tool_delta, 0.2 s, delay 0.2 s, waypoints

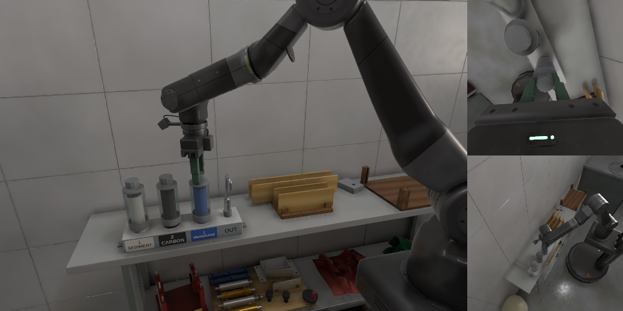R -107 314 709, 0 100 0, 17 0 99, 34. Base. Camera 500, -1 34 94, 100 3 0

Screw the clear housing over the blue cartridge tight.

R500499500500500458513 B500500500
